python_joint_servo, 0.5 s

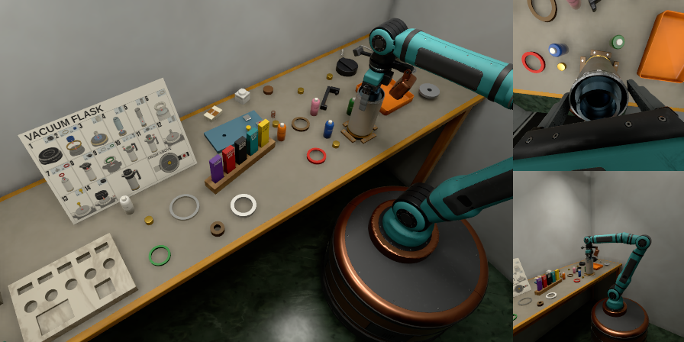R joints -14 -28 125 0 84 166, 364 74 163, -1 -1 -100, 47 -88 0, 100. Camera -294 839 1017, 53 -28 -80, -46 -89 1
arm.servo_j([-0.242, -0.483, 2.174, -0.003, 1.460, 2.896])
arm.gripper.move(0.100)

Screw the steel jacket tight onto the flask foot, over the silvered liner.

arm.servo_j([-0.243, -0.487, 2.177, -0.009, 1.450, 2.137])
